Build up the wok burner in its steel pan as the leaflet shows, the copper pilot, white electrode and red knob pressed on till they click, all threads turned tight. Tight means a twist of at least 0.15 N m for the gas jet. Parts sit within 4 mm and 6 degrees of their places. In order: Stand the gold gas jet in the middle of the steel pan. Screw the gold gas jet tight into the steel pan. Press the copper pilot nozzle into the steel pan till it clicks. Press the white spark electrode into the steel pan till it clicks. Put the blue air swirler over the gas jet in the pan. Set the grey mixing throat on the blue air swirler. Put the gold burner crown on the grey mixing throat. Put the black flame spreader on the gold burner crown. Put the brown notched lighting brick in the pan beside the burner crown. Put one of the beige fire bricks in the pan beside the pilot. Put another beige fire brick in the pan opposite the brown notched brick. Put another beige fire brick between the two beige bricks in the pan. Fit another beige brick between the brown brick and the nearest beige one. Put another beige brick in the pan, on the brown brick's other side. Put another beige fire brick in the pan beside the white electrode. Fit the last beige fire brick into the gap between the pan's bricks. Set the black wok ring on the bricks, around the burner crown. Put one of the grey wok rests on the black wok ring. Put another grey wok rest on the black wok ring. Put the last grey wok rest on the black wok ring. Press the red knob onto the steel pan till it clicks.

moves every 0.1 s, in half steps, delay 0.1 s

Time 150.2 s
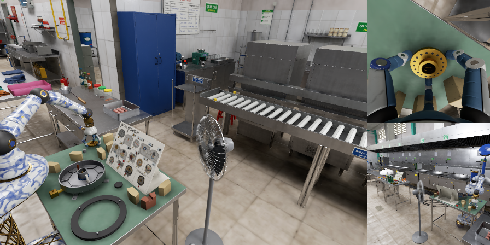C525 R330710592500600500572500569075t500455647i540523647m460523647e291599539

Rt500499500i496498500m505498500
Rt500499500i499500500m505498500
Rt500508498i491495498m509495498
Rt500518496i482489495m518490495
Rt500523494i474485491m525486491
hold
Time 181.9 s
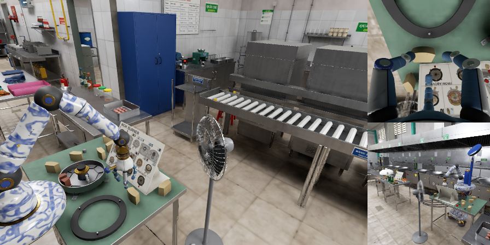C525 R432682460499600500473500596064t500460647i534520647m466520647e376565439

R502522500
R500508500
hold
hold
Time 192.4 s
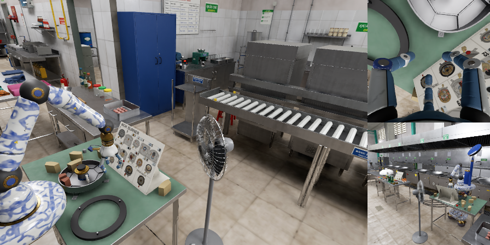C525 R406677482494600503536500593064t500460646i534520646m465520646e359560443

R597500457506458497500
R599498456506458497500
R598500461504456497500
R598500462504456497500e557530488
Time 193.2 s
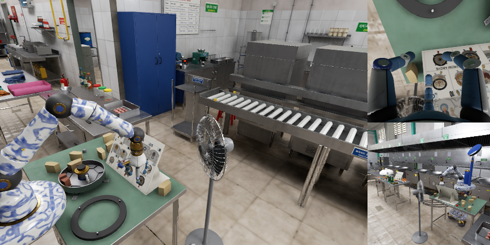C525 R447677466494600507472491596064t500460646i534520646m465520646e385570436

R597500485505450495500
R594500495507450495500
R586498512507448493500
R576500528507448493500
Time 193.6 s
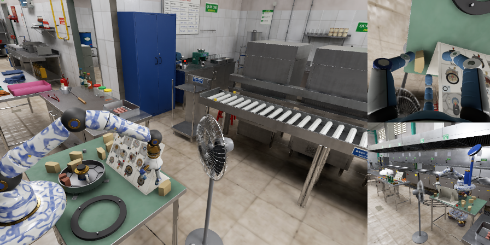C525 R467677463493599509440488579064t500460646i534520646m465520646e399582432

R552502541507458495500
R529508547505470495500
R509528539503482495500
R502552528
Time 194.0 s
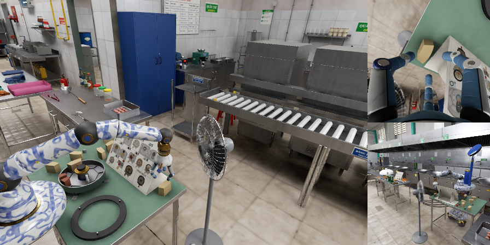C525 R477678472493599511420488559064t500460646i534520646m465520646e407597433

R500554514502498498500
R501540506
R498520502
hold
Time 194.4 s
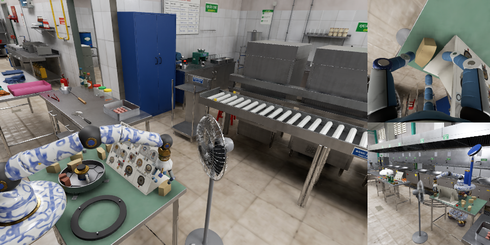C525 R477688474493599512419488557064t500460646i534520646m465520646e409603435

R500500500
hold
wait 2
R501510504
R501524508500502500500
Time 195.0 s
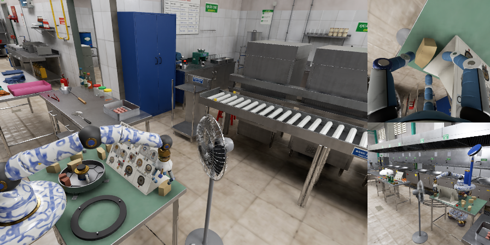C525 R477688474494599512419488557064t500460646i534520646m465520646e409603435

R499540508
R499550506
R501542504
R500528502t500502500i498499500m502499500
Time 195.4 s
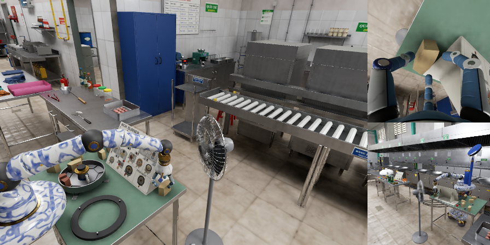C525 R476697476493599512419488558064t500460646i534520646m465520646e410608437

R498516500t500504500i496498500m504498500
hold
R500502500t500504500i497498500m504498500
Rt500504500i497498500m504498500
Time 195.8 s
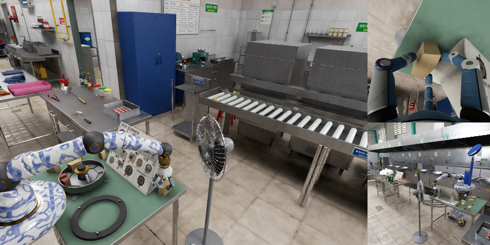C525 R476700476494599512419488558057t500463646i531518646m468519646e410610437

Rt500504500i497498500m504497500
Rt500504500i497498500m499500500
Rt500504500i497498500
Rt500499501i497498501
Rt500499500i500500501m501499500
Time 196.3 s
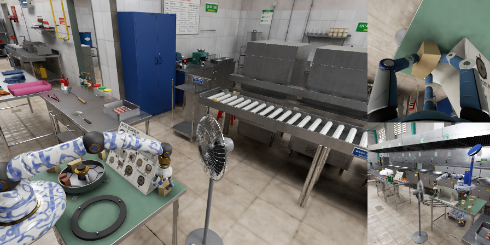C525 R476700476494599512419488558051t500468647i527516647m469519647e410610437

Rt500504499i496498499m506496499
Rt500508498i492495497m510494498
Rt500509497i490494495m511493496
Ri492494496
Rt500511497i492493497m507492497
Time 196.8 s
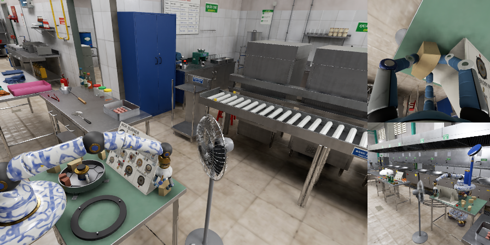C525 R476700476494599512419488558044t500469646i523515645m475517646e410610437

Ri494493498
Rt500510497m505492498
R500498500
hold
Ri495492498m505492498
R500496500
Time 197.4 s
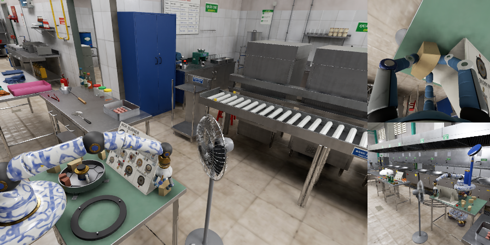C525 R476700476494599512419488558043t500469646i522515645m475516645e410610437

R499486496500502500500
R497476490500504500500
R486474468500512500500t500511497i496492498m505492498
R468478446498522500500
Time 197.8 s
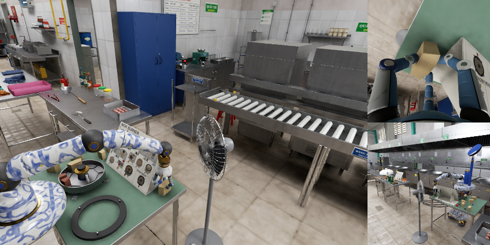C525 R476698475494599512420488559043t500468647i522514646m475516646e410608436

R446476433496534501500e463400481
R429474435496542501500e452396486
R415472453496548501500i497492497m504493497
R408470474496550501500
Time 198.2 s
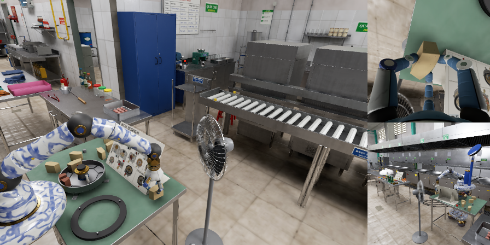C525 R464693462497599511438490578043t500467647i523513646m475515646e403588432

R402470495496550501500
R401472513496548503500i497493498m503493498
R401474530498546502500
R402474539498546500500
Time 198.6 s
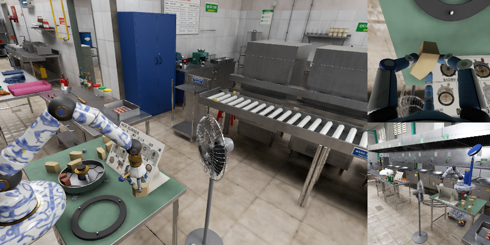C525 R444688461501600509470491595043t500467647i523513646m475515645e388572433

R402474550498544500500
R405476555500542500500t500513496i498493498m502492498
R407478559500540502500
R410478563500538502500e425482530
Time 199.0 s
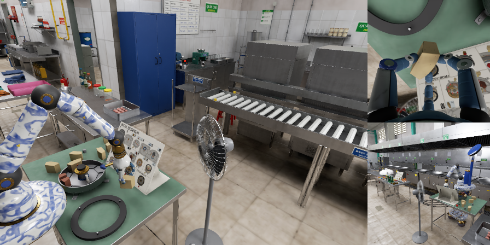C525 R424683471505600508502492600043t500467647i523513646m475515645e372563438

R410478567500538500500
R411478571500536500500
R411480573502536500500
R413480574502536500500
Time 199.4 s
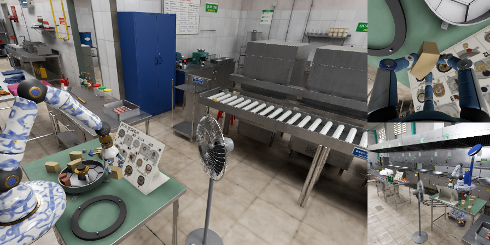C525 R405679485507600507528491595043t500467647i523513645m474515645e357559444

R415480574502536500500
R415480576502534498500
R415482576502534498500
R419482574502532500500e437514527
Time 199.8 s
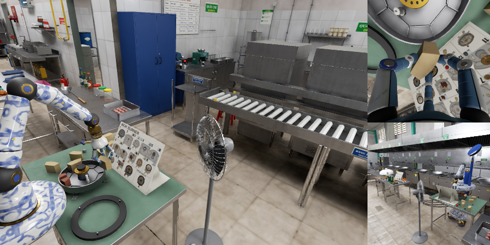C525 R387675501511599505551490585043t500467647i523513645m474515645e343559448

R431486560504528499500e449514523
R448492545504522499500
R471506526502512500500
R489516512500504500500
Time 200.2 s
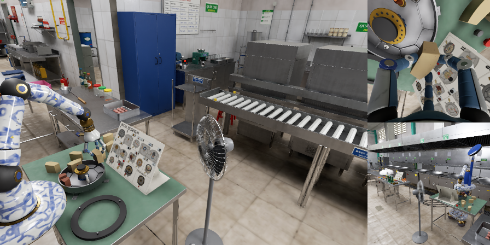C525 R374673513512599505566488574043t500467647i523513645m474515645e332562453

R498514502
hold
hold
hold
hold
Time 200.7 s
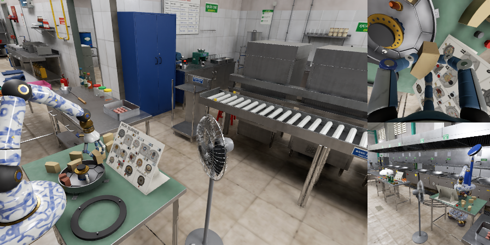C525 R373676514512599505567488573043t500467647i523513645m474515645e331563455

R500500500497498505500
R500506500493498507500
R500522500493498507500
R498538498
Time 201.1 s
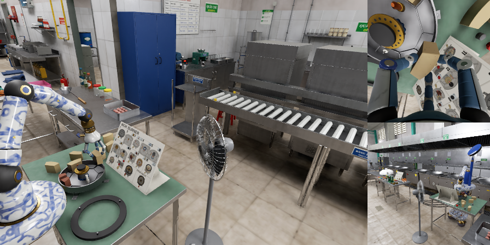C525 R373676514510599503567491574043t500467647i523513645m474515645e333564457

R500548500
R500552500
R500544500
R500536498
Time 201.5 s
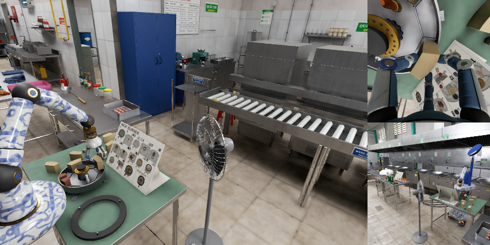C525 R373688514508600501567494574043t500467647i523513645m474515645e335569462

R500524498
R500514500
R500506500
hold
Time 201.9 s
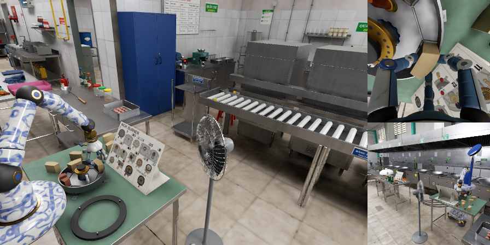C525 R373693514508600501566494574043t500467647i523513645m474515645e336572465

hold
R500500500t500507498i499497499m501496499
Rt500499500i499500500m501500500
R500498500i501500500m499500500
Rt500499500i502500500m498500500
Rt500498500i503501500m497501500
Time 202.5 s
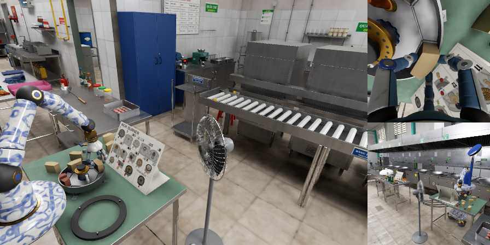C525 R373693514508600501566494574046t500465647i523514646m474516646e336572465

Rt500498500i503501500m497501500
Rt500497500i503501500m497501500
Rt500499499i505502500
Ri505503501
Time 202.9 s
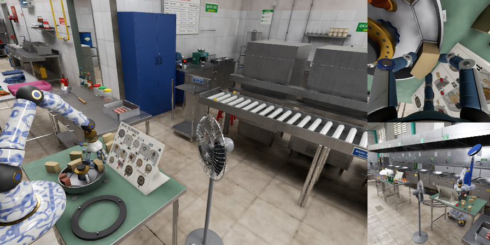C525 R373692514508600501566494574052t500463647i527515646m471517646e336572465

Rm499501501
R500496500m499501501
R500480500
R494462499498498500500m499500500
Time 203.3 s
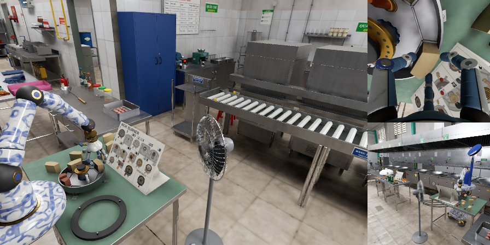C525 R373692514508600501566494574057t500463646i531518647m469518647e336572465

R474448500498494500500
R450442501498488502500t500497500i503502500m497502500
R417460501498480502500i504502500m497502500
R395484502498474502500i503502500
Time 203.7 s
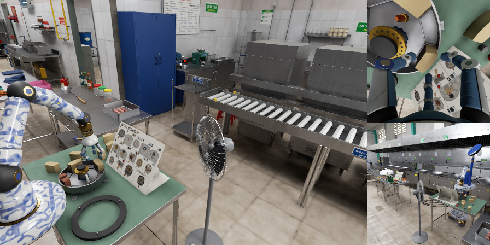C525 R366681514507600501562495579060t500461646i532519647m467519647e332567459

R385496503497472505500e455492482
R383500502497472505500
R383500502499472504500
R383500502499472504500
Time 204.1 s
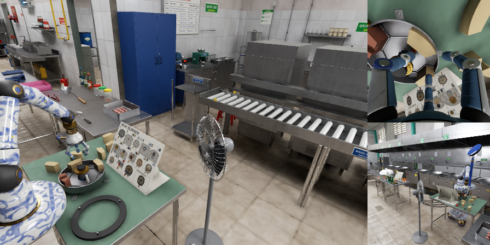C525 R341680514505600501544497590064t500460646i534520647m466520647e323564455

R385500501499472504500
R385500501499472506500
R385500501499474506500
R389502503499474504500
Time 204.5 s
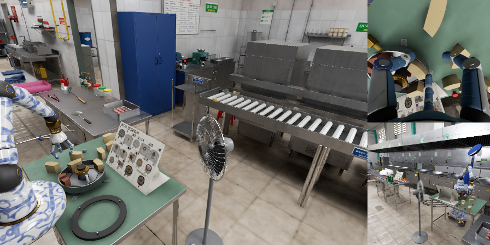C525 R317680514502600500525499597064t500460646i534520647m466520647e316564452

R409514502499478504500
R434526501501484504500
R466534501500492502500
R488532500500496502500e486516514
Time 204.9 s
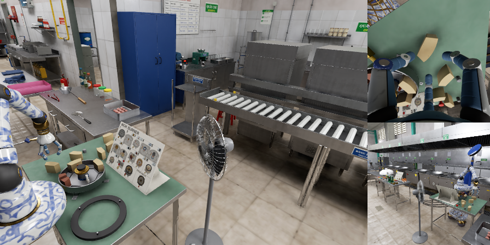C525 R299684514500600500512500599064t500460646i534520647m466520647e310567453

R498520500
hold
R502500500
hold
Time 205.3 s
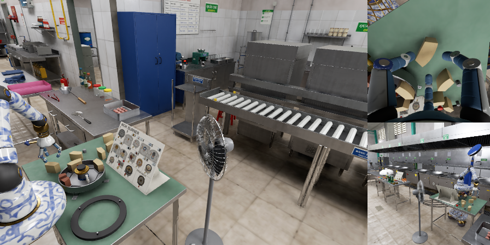C525 R299688514500600500511500599064t500460646i534520647m466520647e308569455

hold
R502512498
R502526498
R502542498
R501550496
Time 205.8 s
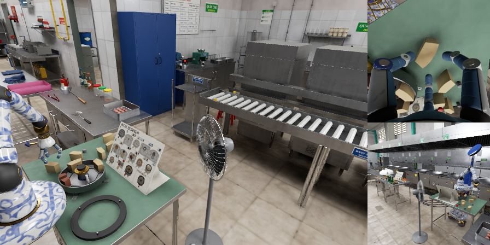C525 R299691514499600500511500599064t500460646i534520647m466520647e308570457

R500542498
R500528500t500502500i498498500m502499500
R502514500t500504500i496497500m504498500
R500506500t500504500i496497500
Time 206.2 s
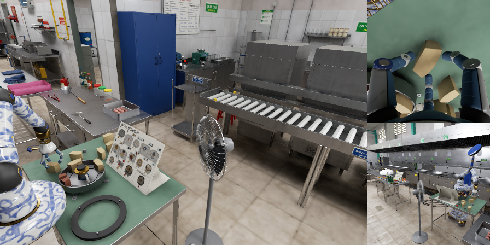C525 R299699514499600500511500599063t500460646i534520647m466520647e307575461

Rt500504500i495498500m504498500
Rt500504500i495498500m504497500
Rt500504500i495498500m504497500
Rt500504500i496497500m504497500
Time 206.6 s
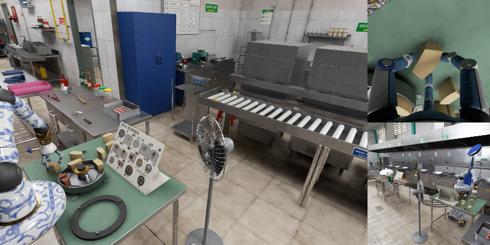C525 R299700514499600500511500599053t500465646i529517647m470517647e307575461

Rt500504500i500499500m499500500
Rt500502500i497497499m503498499
Rt500505498i492495497m508495497
Rt500508497i488492495m513492495
Ri489493496m511493496
Rt500509497i492493497m507494497
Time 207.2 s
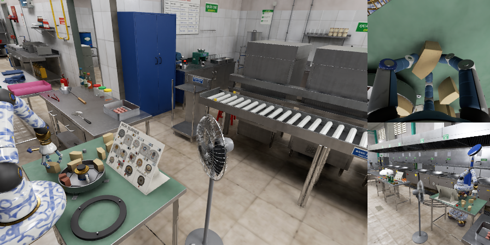C525 R299700514499600500511500599044t500468646i524515646m475516646e307575461

R502496498i495493497m504494498
R502480498
R502460500m503493498
R512428500500498500500
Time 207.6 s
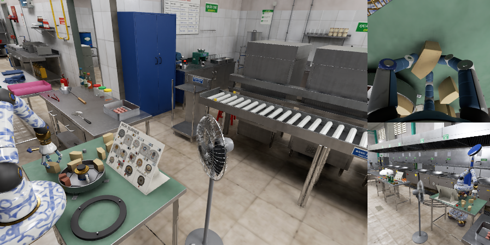C525 R299699514499600500511500599042t500468646i522515645m478515645e307574460

R527402502t500509497i496492498m502493498
R551396503500496500500
R573412504500494498500
R596438507498494498500i497492498m502494499
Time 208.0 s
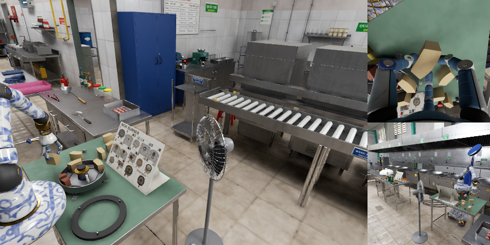C525 R305681514499600501509500600042t500467646i522514645m477514645e313565452

R612460509498494500500
R618480510500492500500e543494506
R620492508500490498500i498492498m502493499
R618498508500492498500
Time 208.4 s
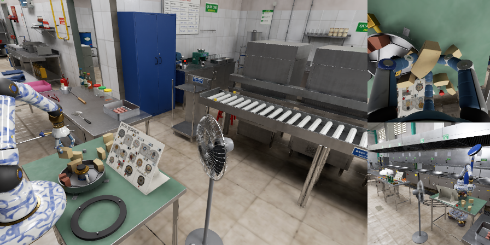C525 R327672516499600500503500600042t500467646i522514645m477514645e323561450

R616498508500492498500
R596500507500494500500
R571504504500494500500
R541512503t500511497i499492498m501494498
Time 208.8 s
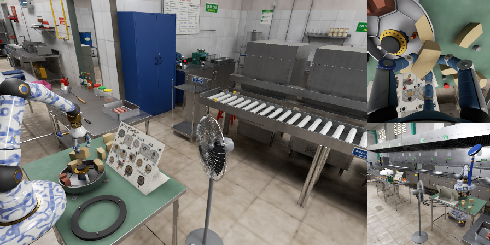C525 R350672518499600500498500600042t500466646i523513645m477513646e332562454

R516518500
R504514499
hold
hold
